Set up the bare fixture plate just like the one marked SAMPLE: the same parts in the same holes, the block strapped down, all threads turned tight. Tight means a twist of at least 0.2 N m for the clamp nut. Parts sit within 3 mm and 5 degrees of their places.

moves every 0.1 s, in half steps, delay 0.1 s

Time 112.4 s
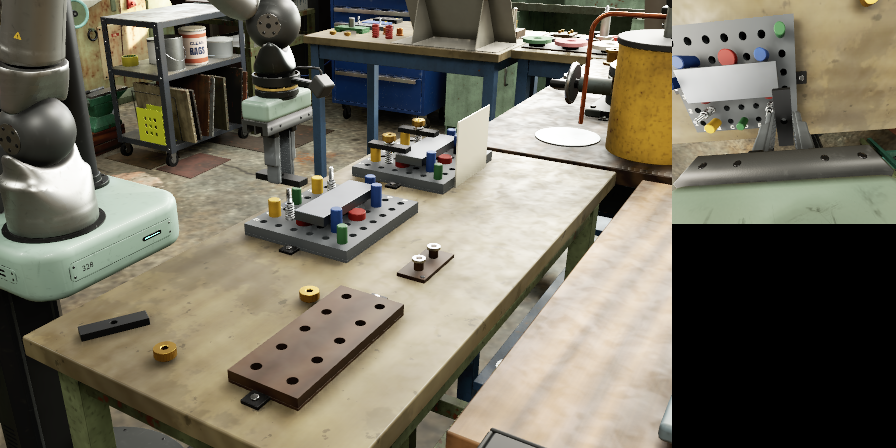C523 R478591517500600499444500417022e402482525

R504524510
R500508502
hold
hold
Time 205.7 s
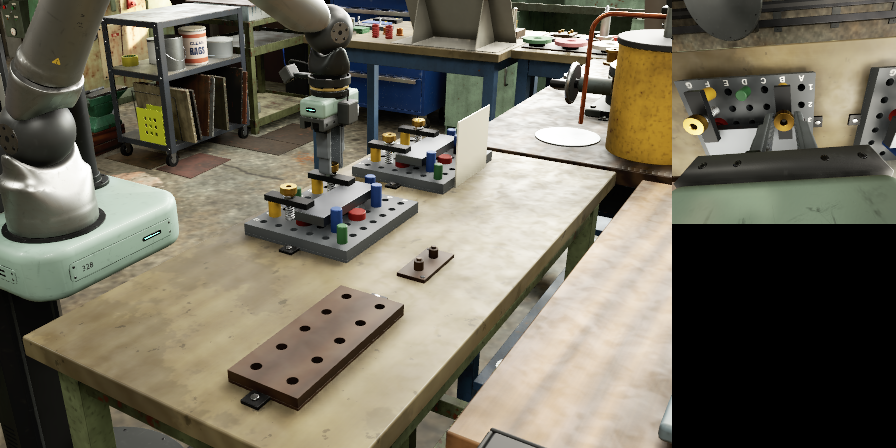C523 R496598546500600500563500578026e427494511

R500500500498610500500
R500500500498608500500
R500500500500608500500
R500500500500610500500
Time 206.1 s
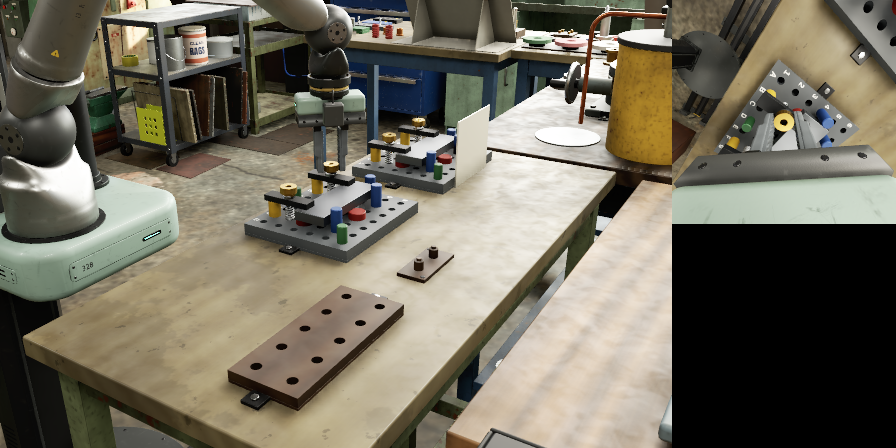C523 R496599546500600500600500506026e425491519

R502500500500610500500
R502500500500608500500
R502500500500608500500
R502500500500610500500
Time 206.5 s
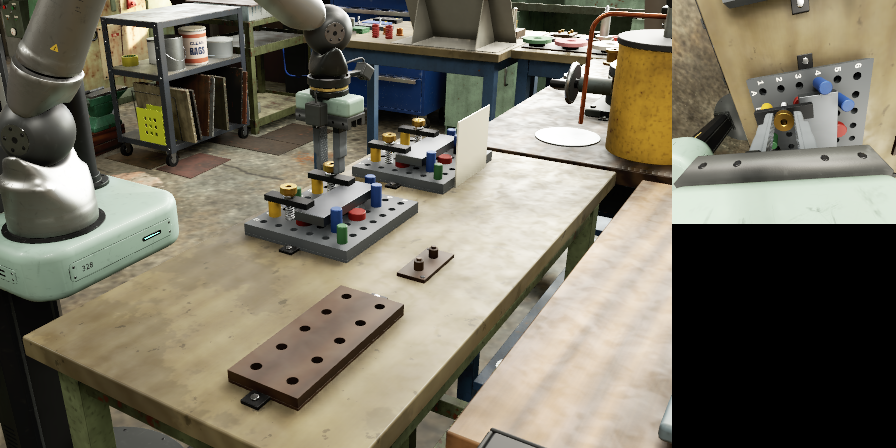C523 R496599546500600500571500430026e424490525

R502500500500610500500
R502500500500608500500
R502500500500608500500
R502500500500610500500
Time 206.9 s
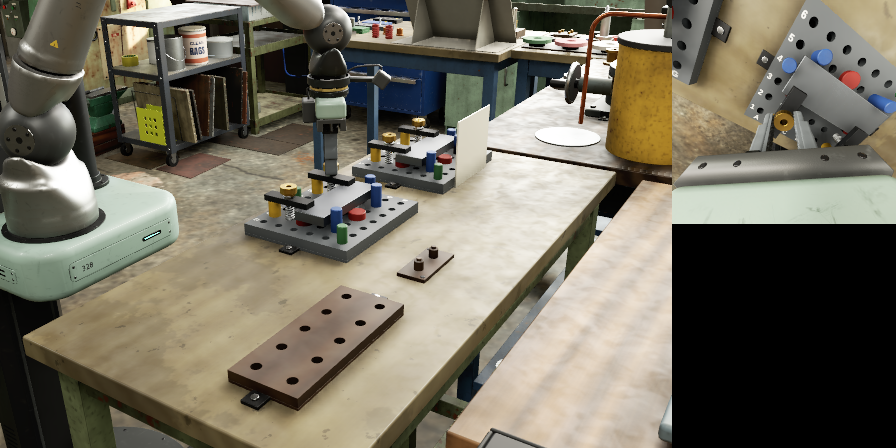C523 R496599546500600500495500400026e423489530

R502500500500610500500
R502500498500610500500
R502500498500608500500
R502500498500608500500
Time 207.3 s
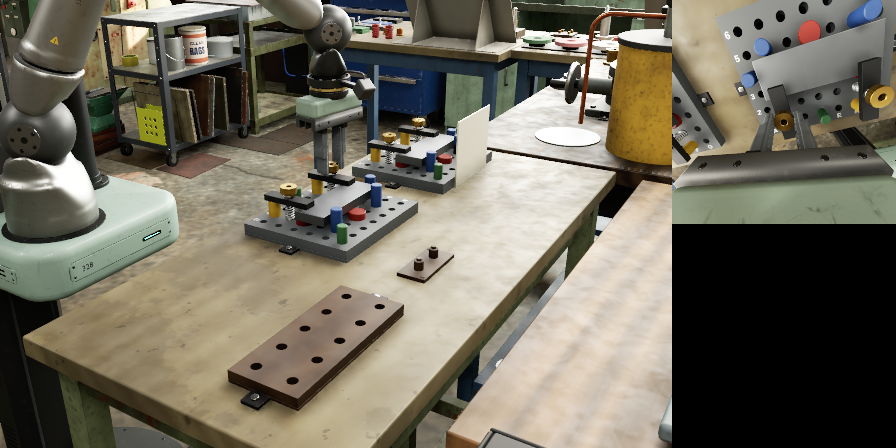C523 R496599546500600500422500437026e422489534

R502500498500610500500
R502500498500610500500
R502500498498608500500
R502500498498608500500
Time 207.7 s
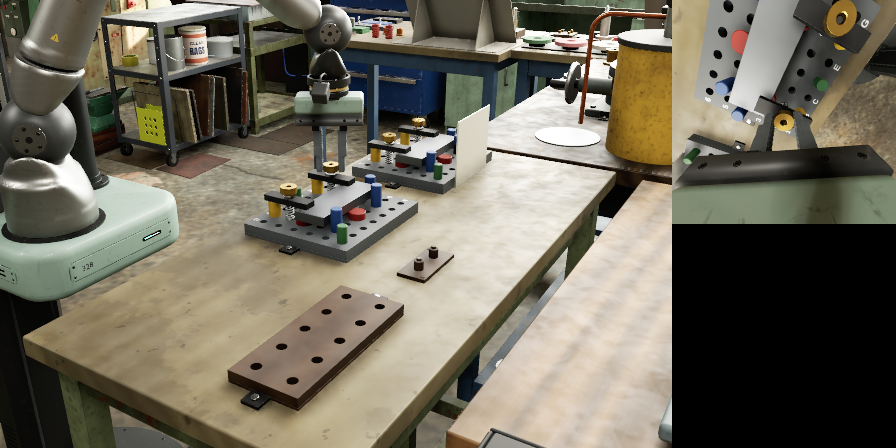C523 R496599546500600500401500516026e422489538

R500500498500610500500
R500500498500608500500
R500500498500598500500
R500500498500582500500
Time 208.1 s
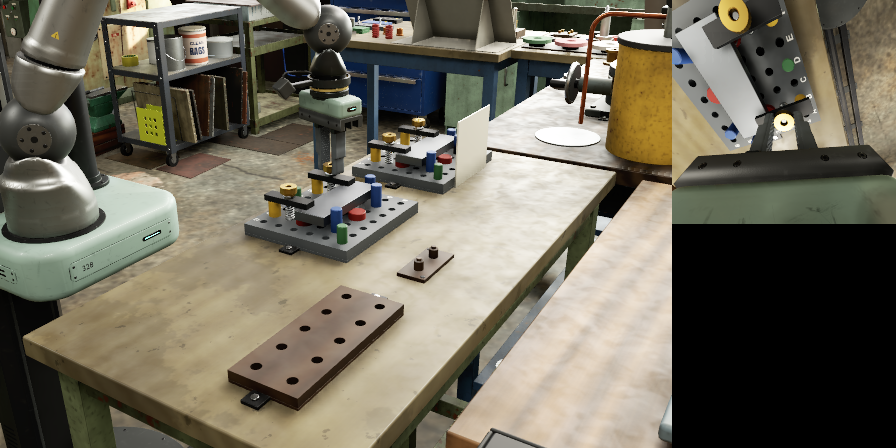C523 R496599546500600500444500583026e421489543

R500500498500548500500
hold
hold
R500500500500500500511
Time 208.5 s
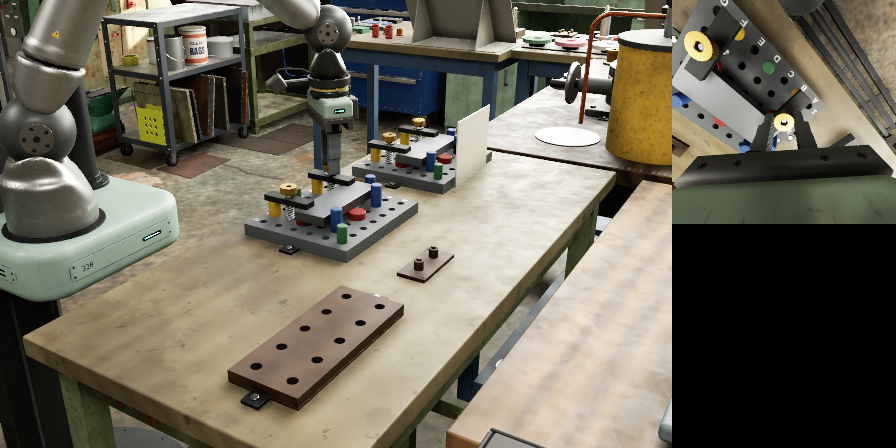C523 R496599546500600500471500596026e421489545

hold
hold
hold
R500500500500492500500
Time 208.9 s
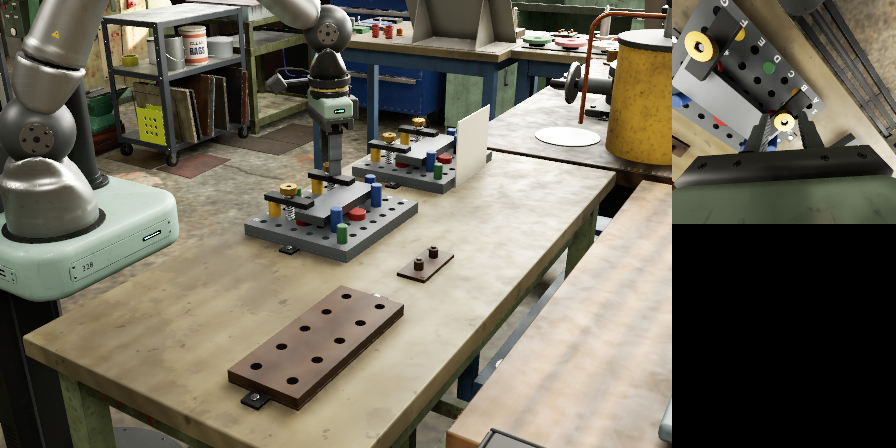C523 R496599546500600500472500596037e421489545

R500494500500462500500
R500486500500430500500
R500482498500416500500
R500484500500416500476
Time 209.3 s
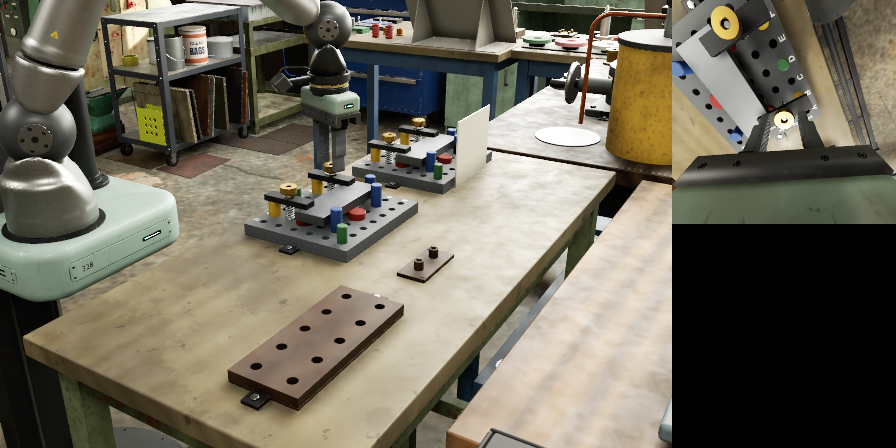C523 R496597546500600500439500579037e421489543

R500490500500416500500
R500496500500414500500
R500500500500402500500
R500502500500392500500
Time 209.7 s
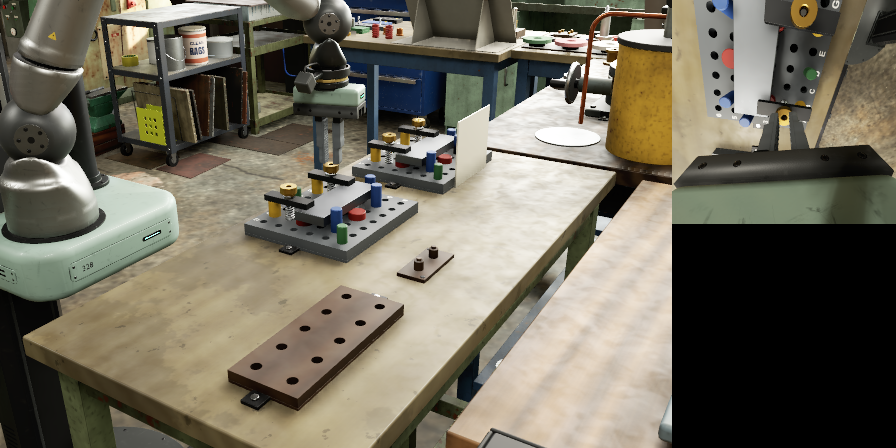C523 R496595546500600500403500524013e420488540

R500500500500388500500
R500500500500386500500
R500500500500388500500
R500502500500388500500
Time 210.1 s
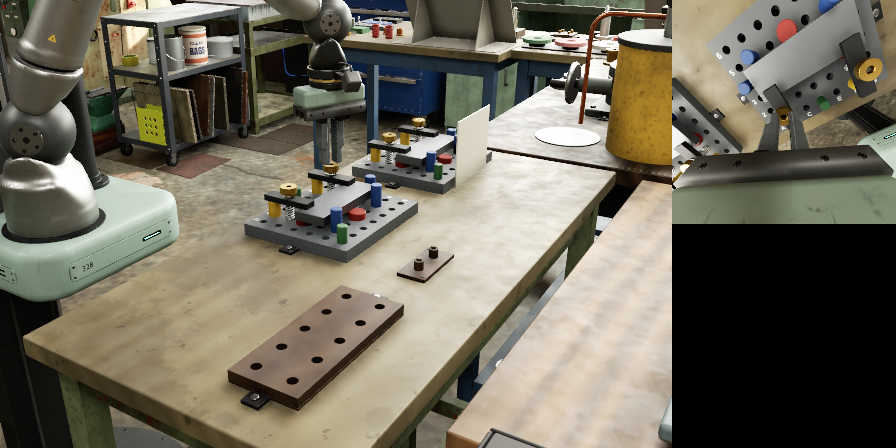C523 R496595546500600500418500442013e420488536

R500500500500386500500
R500500500500386500500
R500500500498386500500
R500500500498388500500
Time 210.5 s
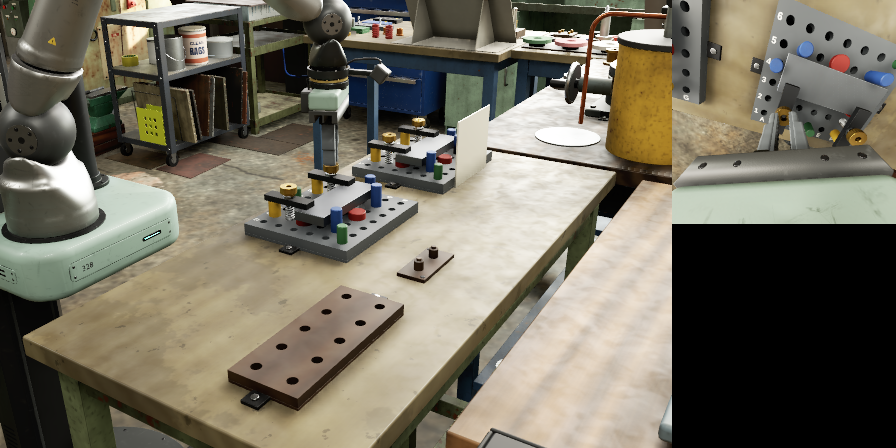C523 R496595546500600500492500400013e421488532

R500500500500388500500
R500500500500386500500
R500500500500388500500
R500502500500388500500
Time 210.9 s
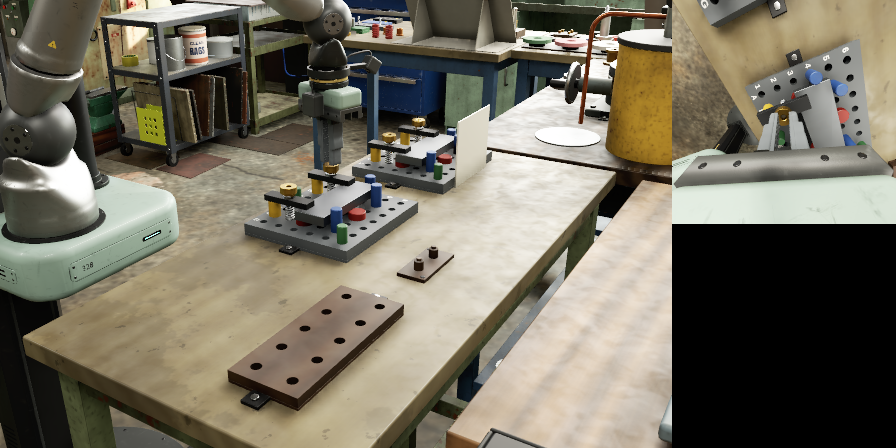C523 R496595546500600500571500430013e421489528

R500502500500388500500
R500500500500386500500
R500500500500386500500
R502500500500388500500
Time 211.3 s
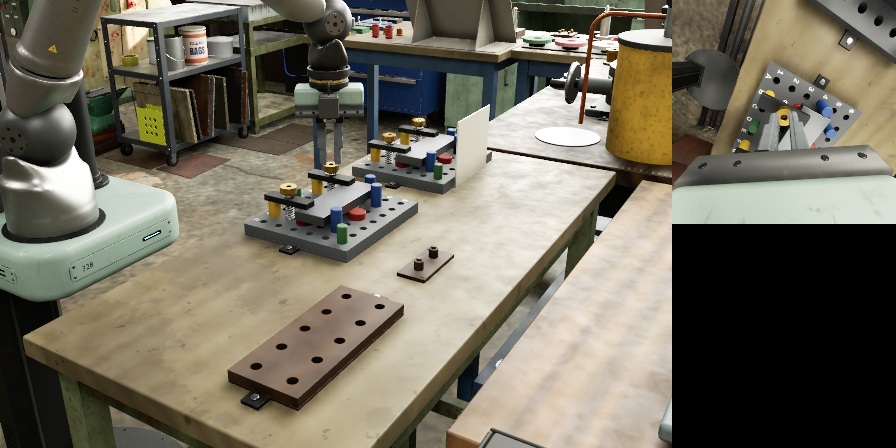C523 R496595546500600500600500509013e422490523

R500500500500400500500
R500500500500416500500
R500504500500450500500
R500508500
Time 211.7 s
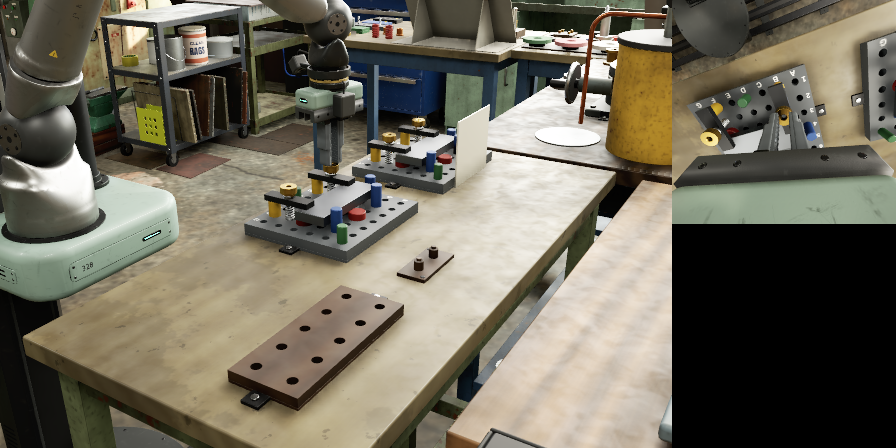C523 R496595546500600500570500571013e424491517

R500512500
R500516500
R500522500
R500528498500506500500
R500528498500538500500
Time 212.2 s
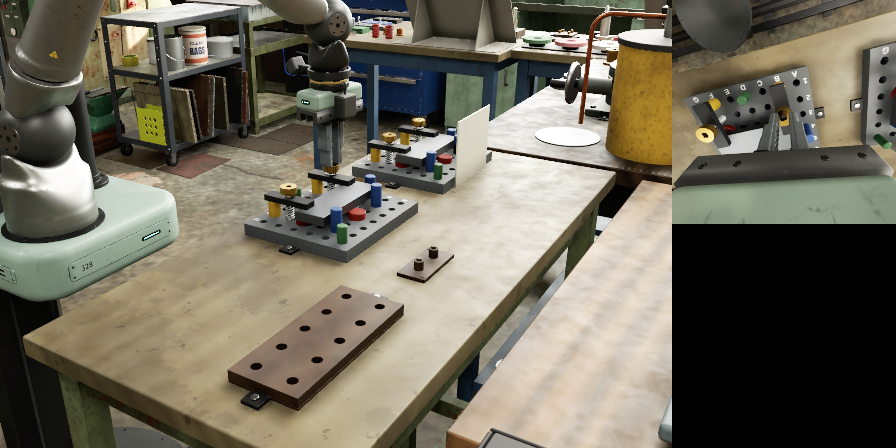C523 R496596546500600500568500573013e424491517

R500528498500572500500
R498528500500596500500
R500528500500610500500
R500528500500616500500
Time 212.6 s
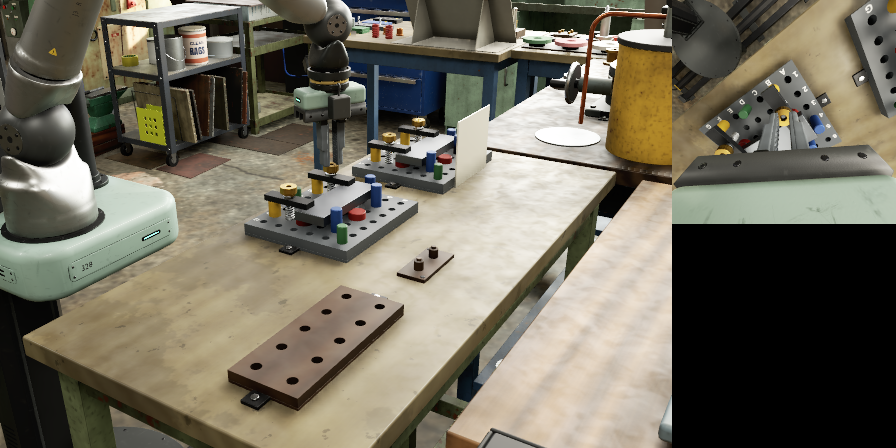C523 R496596546500600500594500534013e424490520

R500528500500618500500
R500528500500618500500
R500528500500616500500
R500528502500616500500
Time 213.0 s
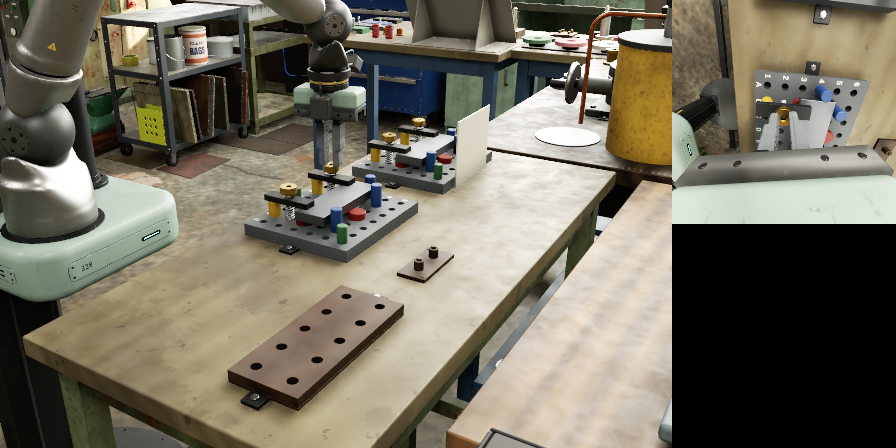C523 R496596546500600500587500450013e423489526

R500528502500616500500
R502528502500616500500
R502528500500616500500
R502528500500618500500
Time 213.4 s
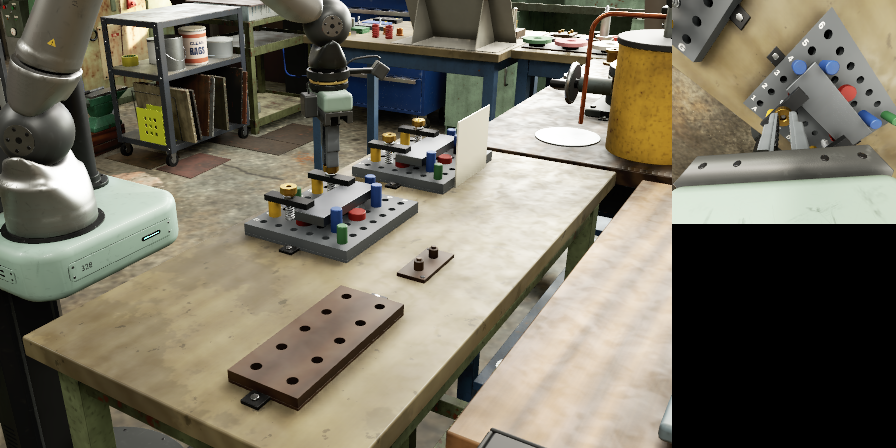C523 R496596546500600500518500402013e422489531

R502528500500618500500
R502528500500618500500
R502528500500618500500
R502528500500618500500
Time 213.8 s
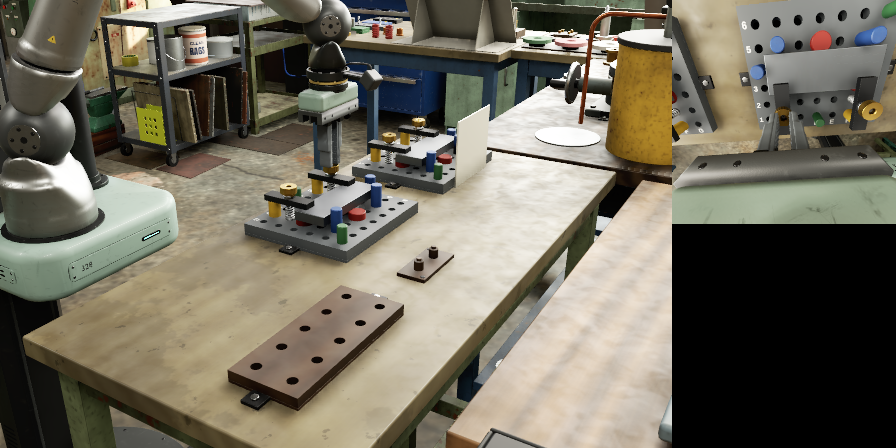C523 R496596546500600500436500423013e421488535

R502528500500618500500
R502530500500618500500
R502530500500618500500
R500530502500618500500
